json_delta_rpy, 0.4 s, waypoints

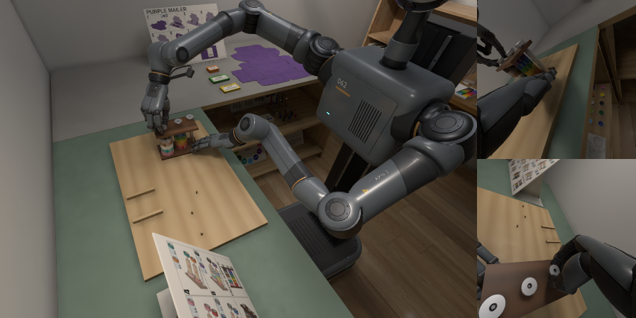R 621 -301 141, -1 -1 -100, 67 75 -1, 17, tips 16 30 123, 25 64 125, 6 61 123, -13 40 60. L 447 -220 5, 4 -4 -100, -69 72 -6, 28, tips 58 -103 74, 33 -143 96, 6 -153 101, -22 -144 97. Base. Camera 707 388 660, -34 -62 -71, -90 44 5

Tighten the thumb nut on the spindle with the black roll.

{"right": {"position": {"x": 1.2, "y": 0.2, "z": -1.2}, "rotation": {"roll": 0.3, "pitch": -0.4, "yaw": -28.6}, "grip": 0.02, "thumb": {"thumb_x": 2.4, "thumb_y": 11.1, "thumb_z": -2.6}, "index": {"index_x": -0.9, "index_y": -7.9, "index_z": -2.0}, "middle": {"middle_x": 0.0, "middle_y": -3.0, "middle_z": -1.2}, "ring": {"ring_x": 0.0, "ring_y": 0.5, "ring_z": -1.7}}, "left": {"position": {"x": -0.9, "y": 3.2, "z": -11.1}, "rotation": {"roll": 2.4, "pitch": 2.7, "yaw": 0.1}, "grip": 0.14, "thumb": {"thumb_x": 0.6, "thumb_y": 0.4, "thumb_z": 0.2}, "index": {"index_x": -0.2, "index_y": -0.6, "index_z": -0.4}, "middle": {"middle_x": -2.0, "middle_y": 18.9, "middle_z": 17.0}, "ring": {"ring_x": -0.2, "ring_y": 0.2, "ring_z": 0.0}}}
